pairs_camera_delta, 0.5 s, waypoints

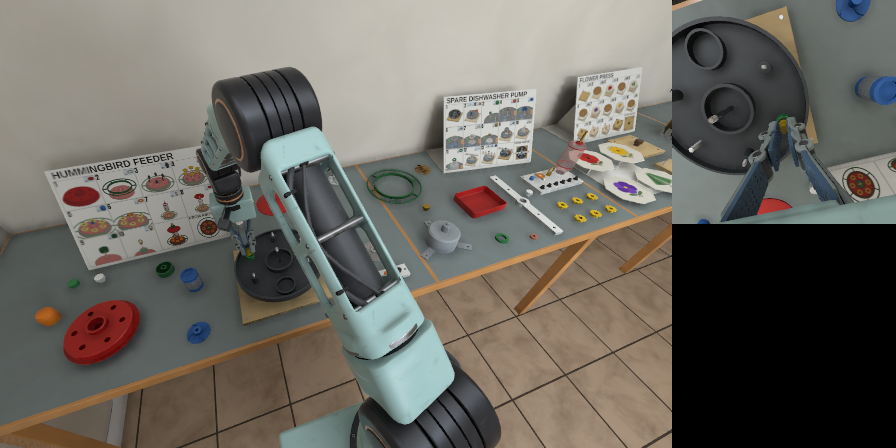R -249 63 810, 0 71 70, -95 23 -23, 11. Base. Camera 727, 0 -70 -71

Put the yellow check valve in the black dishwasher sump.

position x=+0 y=+5 z=+5 grip=-11 | base forward=+0 left=+0 turn_left=+0.0
